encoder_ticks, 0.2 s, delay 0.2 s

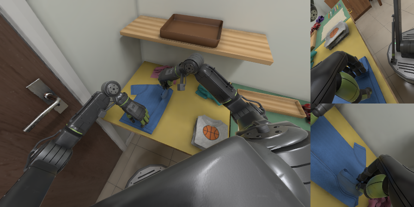R joints 25 47 -18 113 57 -77 -20, 483 -261 114, 16 -14 -98, 68 73 0, 0, tips 15 40 125, 22 50 126, 2 47 125, -12 47 122, -28 49 109. L joints 50 7 -59 80 82 -93 -74, 374 -56 39, -1 0 -100, 71 70 -1, 36, tips 15 -21 124, 21 -72 125, 4 -72 125, -13 -73 121, -27 -75 110. Torso joints 367. Base. Head -23 54. Camera 89 -31 586, 54 -23 -81, -39 -92 0
2335,2578,1847,3330,2694,1176,1824,0,15,40,125,22,50,126,2,47,125,-12,47,122,-28,49,109,2611,2129,1378,2959,2978,987,1208,36,15,-21,124,21,-72,125,4,-72,125,-13,-73,121,-27,-75,110,367,0,0,2048,1785,2663

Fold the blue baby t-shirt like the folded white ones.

2237,2652,1922,3379,2744,1211,1812,0,19,74,107,19,30,116,5,38,121,-12,47,122,-28,49,109,2611,2129,1378,2959,2978,987,1207,36,15,-21,124,21,-73,125,4,-72,125,-13,-73,121,-28,-74,109,367,0,0,2048,1785,2663
